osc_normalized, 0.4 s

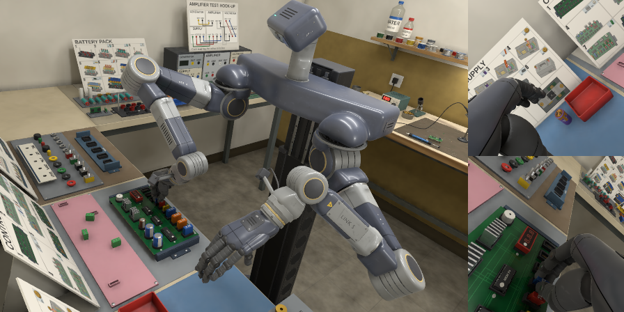R 341 -196 45, 1 -10 -99, 0 -99 10, 0, tips 15 41 123, 23 55 125, 6 55 125, -10 43 56, -22 42 51. L 441 235 192, 19 -4 -98, -96 20 -20, 96, tips 15 12 123, 21 -106 124, 4 -106 125, -13 -107 122, -28 -104 102. Base. Camera 832 599 741, -62 -62 -48, -75 64 14

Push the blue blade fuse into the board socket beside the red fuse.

[0.000, -0.022, 0.023, 0.000, 0.000, 0.000, 0.90, -0.035, -0.247, 0.141, 0.018, 0.147, 0.062, 0.009, 0.139, 0.070, 0.000, 0.000, 0.000, 0.000, 0.000, 0.000, -0.002, 0.000, 0.001, 0.000, 0.000, 0.000, -1.00, 0.000, 0.000, 0.000, 0.000, 0.000, 0.000, 0.000, 0.000, 0.000, 0.000, 0.000, 0.000, 0.000, 0.000, 0.000, 0.000, 0.000, 0.000]
